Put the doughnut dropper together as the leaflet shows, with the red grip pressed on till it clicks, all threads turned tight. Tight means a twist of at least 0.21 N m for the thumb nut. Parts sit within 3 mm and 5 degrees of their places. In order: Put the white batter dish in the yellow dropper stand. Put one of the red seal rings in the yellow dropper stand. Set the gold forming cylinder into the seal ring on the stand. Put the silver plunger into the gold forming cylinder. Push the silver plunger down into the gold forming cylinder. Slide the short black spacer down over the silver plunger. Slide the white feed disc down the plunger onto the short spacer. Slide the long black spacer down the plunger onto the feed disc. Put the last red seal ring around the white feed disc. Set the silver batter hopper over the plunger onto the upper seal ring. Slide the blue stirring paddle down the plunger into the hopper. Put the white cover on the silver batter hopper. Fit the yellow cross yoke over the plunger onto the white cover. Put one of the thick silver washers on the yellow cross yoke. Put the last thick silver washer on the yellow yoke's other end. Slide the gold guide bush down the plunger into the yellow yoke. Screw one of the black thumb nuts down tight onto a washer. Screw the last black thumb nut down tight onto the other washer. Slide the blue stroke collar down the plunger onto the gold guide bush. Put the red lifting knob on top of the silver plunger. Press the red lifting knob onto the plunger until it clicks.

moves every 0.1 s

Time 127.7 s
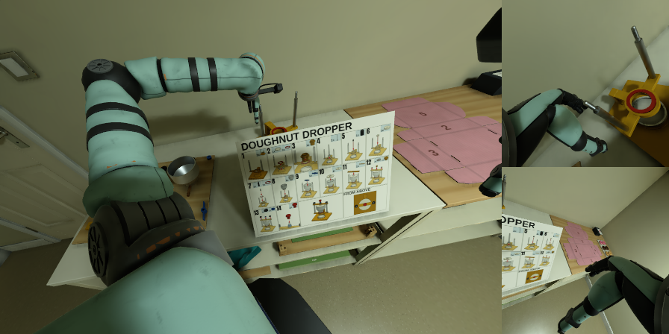C547 R565540281500600500578500563081t513490603i518589604m503590605e587490202 L491580386501600502520502402062t513497605i517422606m503422605e429524333 E552541

L449500491499482501500i500501499m500502500
L448504491499482501500t500497500i500501500
L447505491499482501500t500501500
L447505491499483501500i500501500
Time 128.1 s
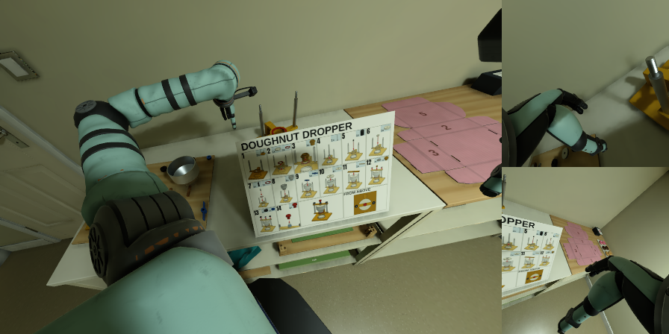C547 R565540281500600500578500563081t513490603i518589604m503590605e588490202 L468582383501600501545501411061t513496605i517422606m503423605e413540328 E552541

L447506491500483501500
L447506491500482501500
L447506491499482501500
L447505491499482501500
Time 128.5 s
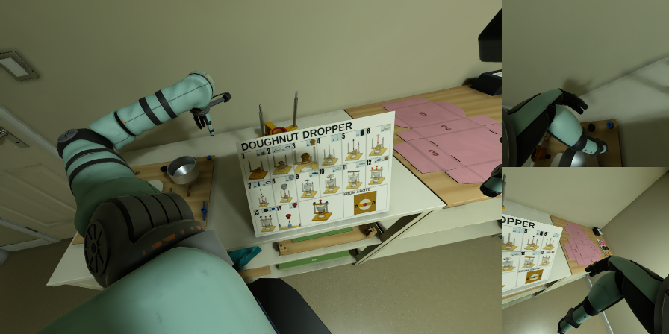C547 R565540281500600500578500563081t513490603i518589604m503590605e588490202 L446585379501600500566500425062t513498605i517423605m503423605e402549318 E552541

L446506491500482501500
L447506490500482501500
L447506489500482501500
L448507488500482501500
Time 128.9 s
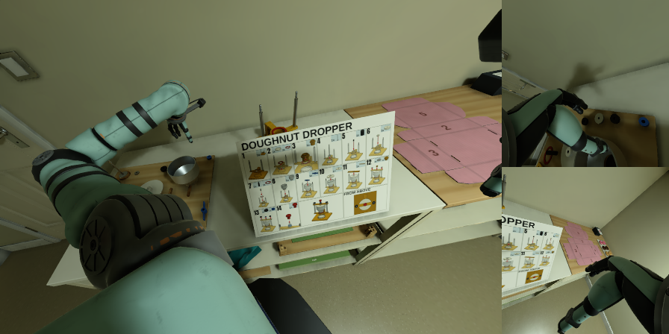C547 R565540281500600500578500563081t513490603i518589604m503590605e588490202 L423589375501600500584500446062t513498605i517423605m503423605e394553307 E552541

L448508487500482501500
L449508486500483500500e489510476
L449509486500483500500e492513479
L450509486500483501500e493510480
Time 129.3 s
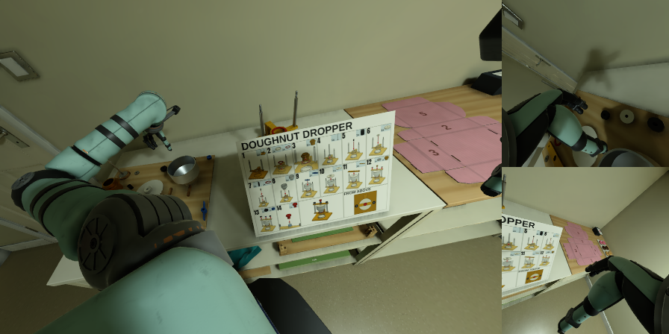C547 R565540281500600500578500563081t513490603i518589604m503590605e588490202 L400593369501600500595499470062t513498605i517423605m503423605e389557296 E552541

L450508486500483501500e495507484
L450508486500483501500e496508485
L450509486500483501500e497508487
L450509486500483501500e499509492
